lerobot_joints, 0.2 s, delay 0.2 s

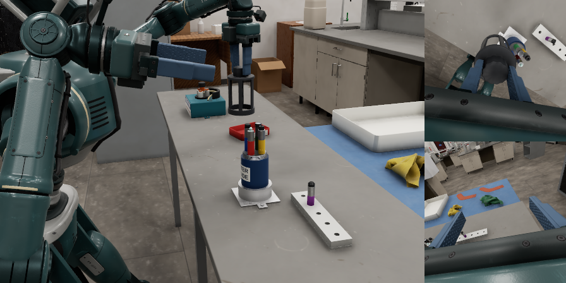R joints 14 66 55 140 -103 90 31, 347 -381 449, 98 3 -20, 3 -100 -3, 110. L joints 118 30 -93 82 -67 105 81, 479 146 338, 0 0 -100, 46 -89 0, 41. Torso joints 406. Base. Camera 316 -991 553, 6 94 -34, 100 -8 -4
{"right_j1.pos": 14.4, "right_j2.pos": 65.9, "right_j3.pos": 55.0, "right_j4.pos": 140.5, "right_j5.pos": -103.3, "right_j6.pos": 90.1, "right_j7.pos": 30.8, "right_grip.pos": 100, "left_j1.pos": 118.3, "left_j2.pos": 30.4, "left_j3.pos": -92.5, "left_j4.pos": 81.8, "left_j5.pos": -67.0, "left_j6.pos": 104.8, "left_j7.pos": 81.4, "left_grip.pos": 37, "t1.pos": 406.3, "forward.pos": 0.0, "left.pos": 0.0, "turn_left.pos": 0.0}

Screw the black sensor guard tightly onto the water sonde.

{"right_j1.pos": 14.4, "right_j2.pos": 65.8, "right_j3.pos": 55.0, "right_j4.pos": 140.5, "right_j5.pos": -103.2, "right_j6.pos": 90.1, "right_j7.pos": 30.7, "right_grip.pos": 100, "left_j1.pos": 118.0, "left_j2.pos": 17.2, "left_j3.pos": -92.9, "left_j4.pos": 70.9, "left_j5.pos": -66.0, "left_j6.pos": 103.3, "left_j7.pos": 93.6, "left_grip.pos": 28, "t1.pos": 406.3, "forward.pos": 0.0, "left.pos": -0.1, "turn_left.pos": 0.0}
